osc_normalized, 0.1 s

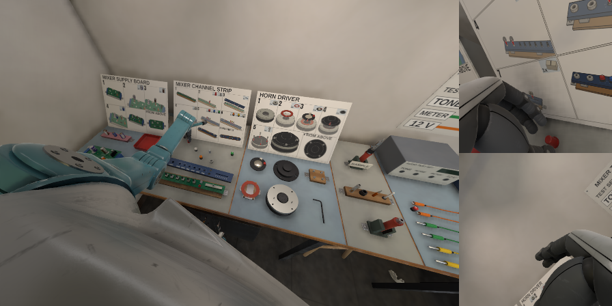R 438 -300 449, 0 100 10, 100 0 2, 96, tips 15 -12 123, 21 106 124, 4 106 125. L 468 592 37, 0 0 -100, -33 -94 0, 26, tips 15 -26 124, 23 -67 126, 6 -67 125. Base. Head 35 50. Camera 96 44 641, 53 37 -77, 57 -82 0

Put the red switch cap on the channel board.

[0.000, 0.000, 0.000, 0.000, 0.000, 0.000, -1.00, 0.000, 0.000, 0.000, 0.000, 0.000, 0.000, 0.000, 0.000, 0.000, -0.004, 0.004, -0.038, 0.000, 0.000, 0.000, 0.54, -0.001, -0.021, 0.000, 0.000, 0.026, 0.000, 0.000, 0.020, 0.000, 0.000, 0.000, 0.000, 0.000, 0.000]
